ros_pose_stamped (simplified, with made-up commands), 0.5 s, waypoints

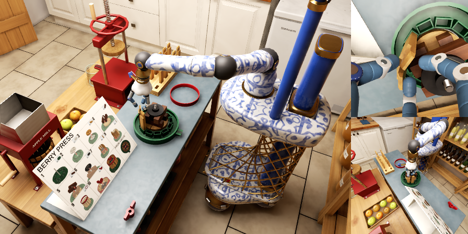R 521 360 175, 10 5 -99, -81 -58 -11, 27, tips 0 -23 147, 18 11 146, -18 11 147. Base. Camera -34 1184 1164, 28 -61 -74, -90 -43 1
pose: {position: {x: 0.5211, y: 0.3605, z: 0.1747}, orientation: {x: -0.887, y: 0.459, z: -0.031, w: 0.047}}
gripper: {position: 0.0269}
thumb: {thumb_x: 0.0000, thumb_y: -0.0226, thumb_z: 0.1465}
index: {index_x: 0.0181, index_y: 0.0110, index_z: 0.1463}
middle: {middle_x: -0.0177, middle_y: 0.0105, middle_z: 0.1465}
base: {forward: 0.0000, left: 0.0000, turn_left: 0.000}

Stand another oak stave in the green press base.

pose: {position: {x: 0.5418, y: 0.2706, z: 0.2347}, orientation: {x: -0.994, y: 0.100, z: -0.016, w: 0.045}}
gripper: {position: 0.0309}
thumb: {thumb_x: 0.0000, thumb_y: -0.0243, thumb_z: 0.1466}
index: {index_x: 0.0205, index_y: 0.0122, index_z: 0.1468}
middle: {middle_x: -0.0202, middle_y: 0.0115, middle_z: 0.1471}
base: {forward: 0.0000, left: -0.0006, turn_left: 0.000}
